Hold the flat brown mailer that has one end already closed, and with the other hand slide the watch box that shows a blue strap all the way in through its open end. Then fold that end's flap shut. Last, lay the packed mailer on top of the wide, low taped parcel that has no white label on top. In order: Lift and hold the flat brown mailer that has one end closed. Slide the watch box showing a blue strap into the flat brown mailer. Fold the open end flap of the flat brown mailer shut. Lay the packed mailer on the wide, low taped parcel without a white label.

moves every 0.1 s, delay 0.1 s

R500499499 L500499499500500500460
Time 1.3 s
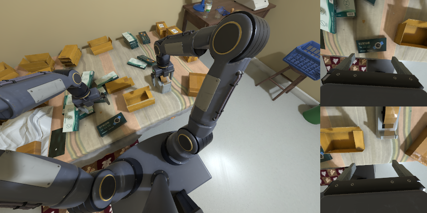C562 R501635369500600500590500544110e542538313 L409638323500600500590500544110e410539255

R498500498500499500500 L500500502500502500460
R494502496501496500500 L499502506501504501460
R486505491501492501500 L498506514502508502500
R478508486502487501500 L497510524503513504460
R472510483502484501500 L496513530503516504460
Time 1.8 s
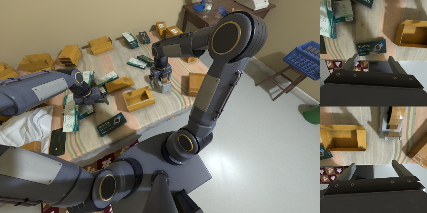C562 R496637366499600501585500553110e540538314 L408640329497600502594502534076e410541260

R468511482502482502500 L496514532504518504460
R468511481502482502500 L496513532505518504460
R467511480502481502500 L496512533505518504467
R467511480502481503500 L496513533505518504500
R467512480502481503500 L496514534505519503500
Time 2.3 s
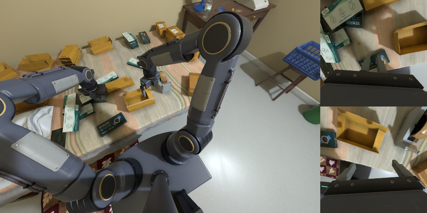C562 R480643357495600504565500576110e535539316 L406646344493599510600507506014e409546270

R467512480502481503500 L497513534506519503500
R467512480502481503500 L497513535506519503500
R467512480501481503500 L497513534506518502500
R468511481501482503500 L497513534506518502500
R467511481501482503500 L497513533506518502500
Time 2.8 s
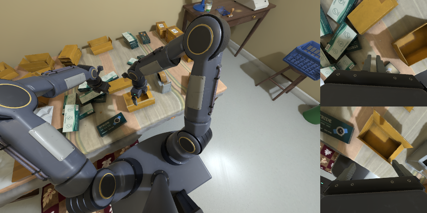C562 R463649347489599504536500593110e527541320 L404654362494597522596512473014e405556281

R467511479501481503500 L499512532506518501500
R467512479501481503500 L498512532506518501500
R467512480500481504500 L498513532506518500500
R467513480500481504500 L498514533506518500500
R468514481500482503500 L498514533507518500500
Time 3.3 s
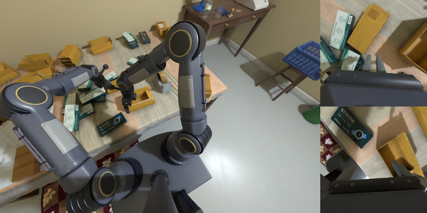C562 R446656337483599500502500600110e516546325 L403661380501595532582517445014e400569290

R468515481500481503500 L499515533507519499500
R470517482499481503500 L499516531506519499500
R472520483499481504500 L500518529506518499500
R473524484499481504500 L500520527506518499500
R476527488499482503500 L500522522505516498500
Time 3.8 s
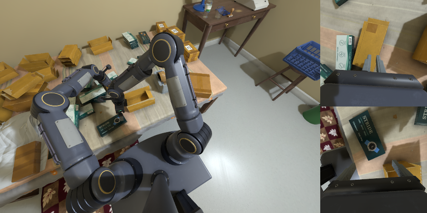C562 R430665328479597493468500595110e503556331 L403670396515591539560523423014e396589298

R479529491499482503500 L499524518505514498500
R484530494499484503500 L500521512504510499500
R488529496499487502500 L500514506502506500500
R493523498499492502500 L501506502
R497515499500495501500
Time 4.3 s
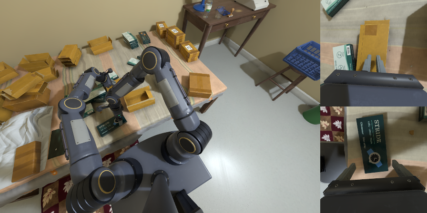C562 R421681324478596484443500582110e493572338 L402680403525588540545526415014e399609304

R499507500 L501500499501500500500
hold
R500500500
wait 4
L501498499
R501499499 L502497499
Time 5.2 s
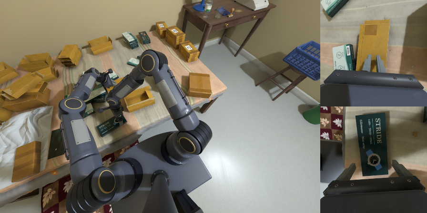C562 R420684324478596484441500581110e491575339 L402681403525588541545527415014e399609304

hold
R501499499
hold
hold
L500504500502500500500
L500509500503500501500
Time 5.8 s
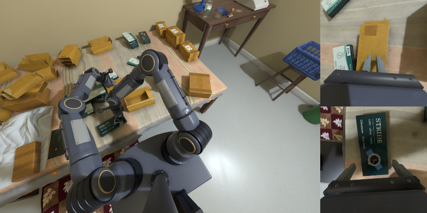C562 R420684324478596484441500581110e491575339 L402681404525587542545528415014e399609304

L501509499
L502504498
L503501494498500500500
L506501487494500499500
L510502480490500498500
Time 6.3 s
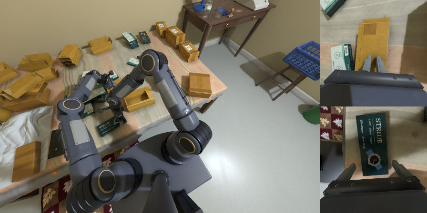C562 R420684324478596484441500581110e491575339 L403684402524588542545528415014e398609303

L513502474487500497500
L514502472486500497500
L514502472486500497500
L512502477488501497500
L509501483491501498540
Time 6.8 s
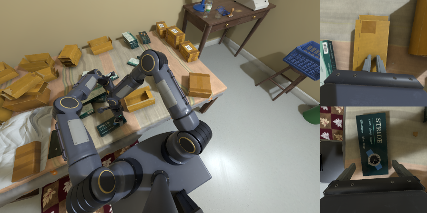C562 R420684324478596484441500581110e491575339 L409684390529593522546506411014e398605303

L505498490495500499540
L501494496498500500540
L495493503500500500540
L491495507500500500540
L493498506500500500540
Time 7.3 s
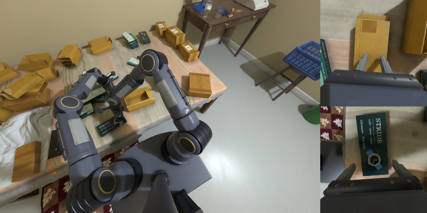C562 R420684324478596484441500581110e491575339 L408683388530594516546500411052e400606304

L498499502500500500540
L501499500500500500540
L501499499500500500529
hold
hold
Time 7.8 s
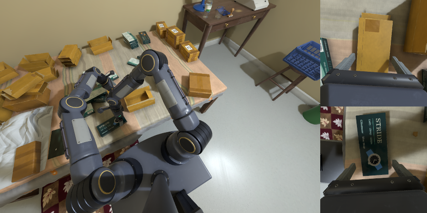C562 R420684324478596484441500581110e491575339 L408683389530594515545500411110e401607305

hold
R501500500500500500492 L500500500
R501502500 L500502500501499500500
R500504500 L501504499
R500505500 L500504499
R500505501500500501500 L501505499
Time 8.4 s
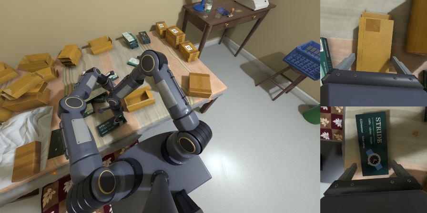C562 R420685324478596484441500581102e491576339 L408684389530594516546500411110e400607305

R500505501 L501505499
R500504501 L501505499
R500504500 L500504499
R501505500 L501505499
R501505500 L501505499
